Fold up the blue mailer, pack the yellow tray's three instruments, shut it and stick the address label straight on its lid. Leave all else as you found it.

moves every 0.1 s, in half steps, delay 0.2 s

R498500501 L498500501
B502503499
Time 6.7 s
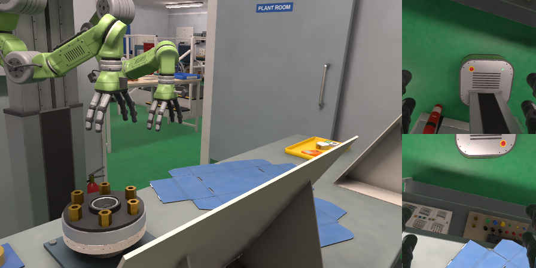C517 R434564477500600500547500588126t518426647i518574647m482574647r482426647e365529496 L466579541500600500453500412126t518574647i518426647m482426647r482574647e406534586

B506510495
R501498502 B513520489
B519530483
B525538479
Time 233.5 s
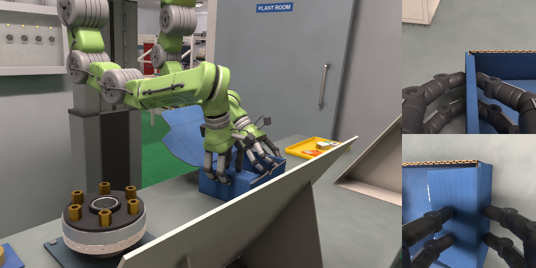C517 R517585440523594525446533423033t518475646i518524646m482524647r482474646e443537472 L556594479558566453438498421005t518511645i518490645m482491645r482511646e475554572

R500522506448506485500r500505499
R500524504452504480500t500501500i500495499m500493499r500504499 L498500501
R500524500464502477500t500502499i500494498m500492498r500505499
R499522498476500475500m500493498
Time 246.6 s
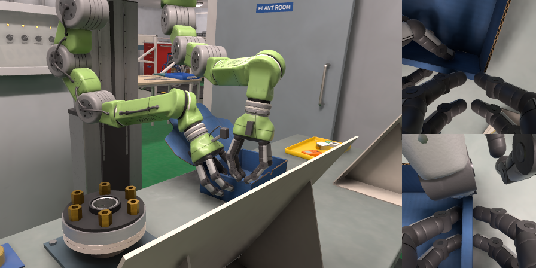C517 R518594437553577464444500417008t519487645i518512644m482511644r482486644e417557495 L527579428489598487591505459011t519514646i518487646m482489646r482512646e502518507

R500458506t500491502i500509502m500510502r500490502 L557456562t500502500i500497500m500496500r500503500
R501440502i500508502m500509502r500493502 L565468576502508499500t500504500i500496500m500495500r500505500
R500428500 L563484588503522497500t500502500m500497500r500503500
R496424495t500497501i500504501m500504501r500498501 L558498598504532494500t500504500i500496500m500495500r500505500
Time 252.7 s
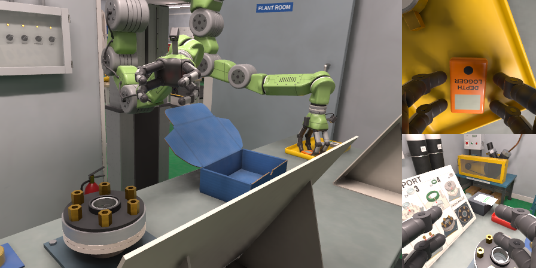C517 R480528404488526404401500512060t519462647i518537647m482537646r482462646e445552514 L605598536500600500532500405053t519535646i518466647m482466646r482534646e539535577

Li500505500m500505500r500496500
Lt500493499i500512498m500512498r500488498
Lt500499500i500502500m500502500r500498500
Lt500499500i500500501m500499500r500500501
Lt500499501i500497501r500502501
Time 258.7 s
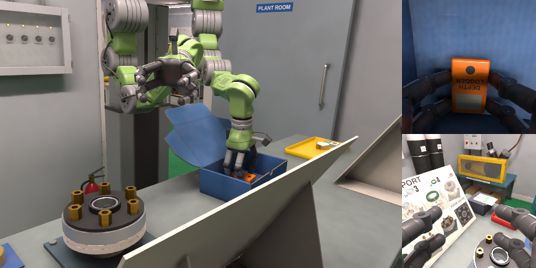C517 R480528403488526404401500512060t519462647i518537647m482537646r482462646e445552514 L531598473507599510443512419040t519528646i518473646m482472646r482528646e511530543

Lt500502500
Lt500502500r500502500
Lt500504500i500498500m500498500r500503500
Lt500505500i500495500m500496500r500506500
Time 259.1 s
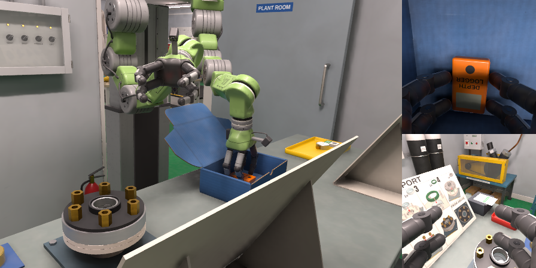C517 R480528404488526404401500512060t519462647i518537647m482537646r482462646e445552514 L531598473507599510443512419042t519530646i518472646m482471646r482529646e511530543

Lt500506500r500506500
Lm500497500r500506500
Lt500504501i500498500m500498500r500506501
Li500498500
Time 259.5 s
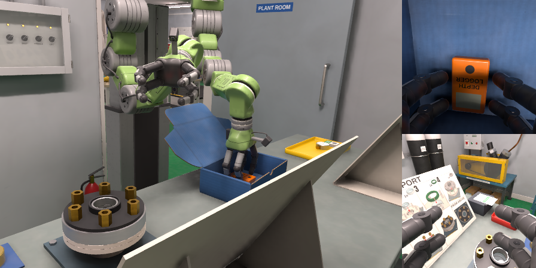C517 R480528403488526404401500512060t519462647i518537647m482537646r482462646e445552514 L531598473507599510443512419051t519535646i518468646m482468646r482533646e511530543

hold
Lt499502501
Lt499500500r500502500
Lt500497500i500505500m500504500r500496500
Lt500493499i500510499m500509499r500490499
L500498504
L501484504t500497499i500503499m500503499r500496499
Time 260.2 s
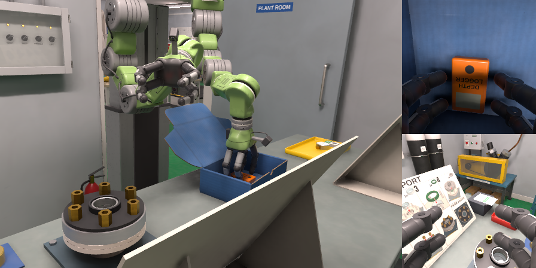C517 R480528403488526404401500512060t519462647i518537647m482537646r482462646e445552514 L531598473507599510443512419051t518535647i518468646m482468646r482534646e511530543

L501464504t500502500i500496500m500496500r500502500
L501444502t500507501i500489501m500489501r500509501
L499428503t500507501i500489501r500510501
L499410503m500493501
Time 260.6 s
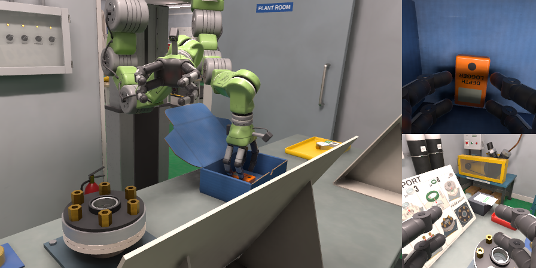C517 R480528403488526404401500512060t519462647i518537647m482537646r482462646e445552514 L531594473507599510443512419045t518532646i518471646m482471645r482529646e511529543

L501404504r500503500
L508420510
L518444519500496500500
L532468535500488500500
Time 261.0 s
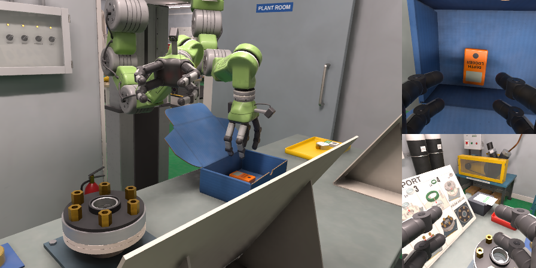C517 R480528403488526404401500512060t519462647i518537647m482537646r482462646e445552514 L531576473507599509443512419060t518538647i518462646m482462647r482538646e511521543

L548484548500480500500
L565498565498474501500
L580506577498470501500
L587510585498468501500
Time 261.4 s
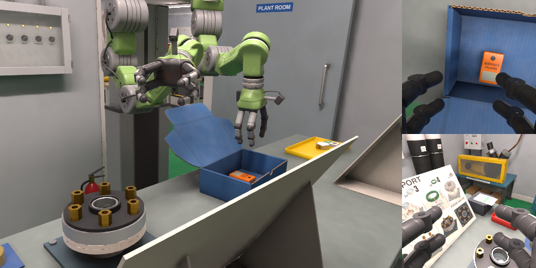C517 R480528403488526404401500512060t519462647i518537647m482537646r482462646e445552514 L539570481507599509451511414060t518538647i518462646m482462647r482538646e513519548

L588510587498468501500
L588510587498468501500
L588510587497468499500
L590510586497468499500
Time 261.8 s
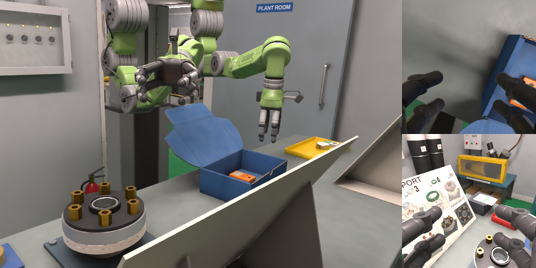C517 R480528404488526404401500512060t519462647i518537647m482537646r482462646e445552514 L556572497504600508471508405060t518538647i518462646m482462647r482538646e519523559

L588510587497468499500
L588510587497468499500
L588510587497468499500
L589510584498468501500
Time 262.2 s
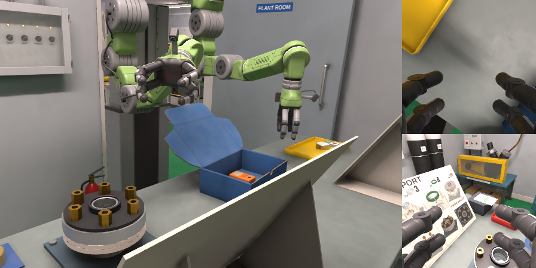C517 R480528404488526404401500512060t519462647i518537647m482537646r482462646e445552514 L575575515502600506494506400060t518538647i518462646m482462647r482538646e524526569

L587510585498468501500
L587510585497468499500
L587510585497468499500
L587508585497468499500e545496524
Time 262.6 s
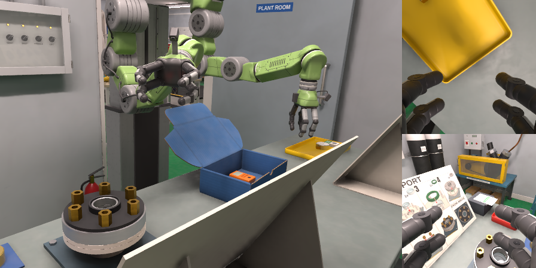C517 R480528404488526404401500512060t519462647i518537647m482537646r482462646e445552514 L593577532500600504517504402060t518538647i518462646m482462647r482538646e531528575

L585508584497468499500e545490524
L582508583497470497500e549494522
L577508576499472496500
L561506561499478498500
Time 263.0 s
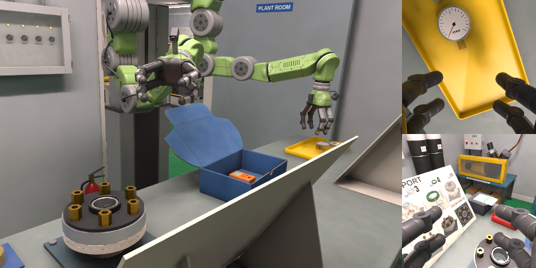C517 R480528404488526404401500512060t519462647i518537647m482537646r482462646e445552514 L611579550499600501539502408060t518538647i518462646m482462647r482538646e541527580

L541502542499484498500
L519500523499492498500
L505498509499496498500
hold
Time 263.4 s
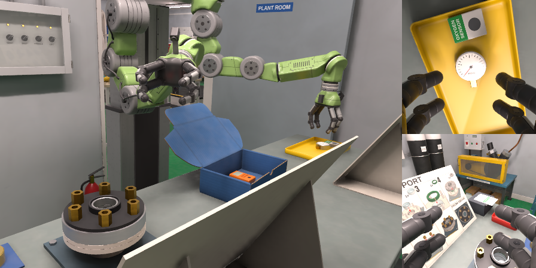C517 R480528404488525404401500512060t519462647i518537647m482537646r482462646e445553514 L623581561499600500552500415060t518538647i518462646m482462647r482538646e549526584

hold
hold
hold
L497498499
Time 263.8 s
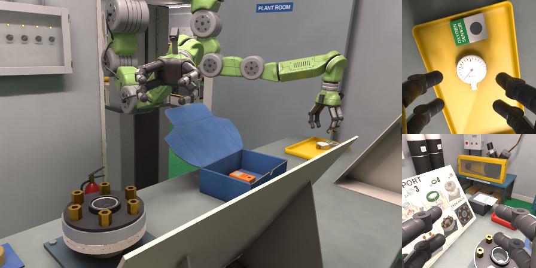C517 R480528404488525404401500512060t519462647i518537647m482537646r482462646e445553514 L623581561500600500553500415060t518538647i518462646m482462647r482538646e550526585

hold
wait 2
L499520498
L501542497
L501558497
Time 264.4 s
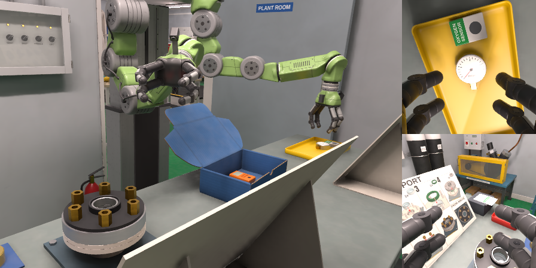C517 R480528404488525404401500512060t519462647i518537647m482537646r482462646e445553514 L623581561500600500553500415060t518538647i518462646m482462647r482538646e550527585

L504562499
L500556500
L498542501t500499500i500501500m500501500
L498524501t500496499i500506499m500506499r500494499
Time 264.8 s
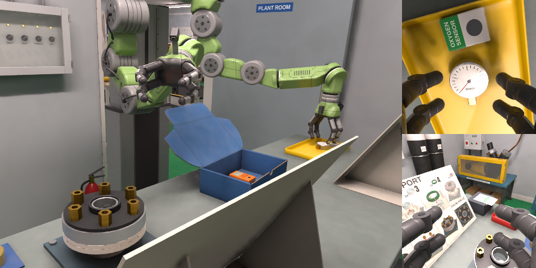C517 R480528404488526404401500512060t519462647i518537647m482537646r482462646e445553514 L624593560499600500553501415060t518538647i518462646m482462647r482538646e551531584

L498514501t500499500i500501500m500501500r500499500
L498504501
hold
hold
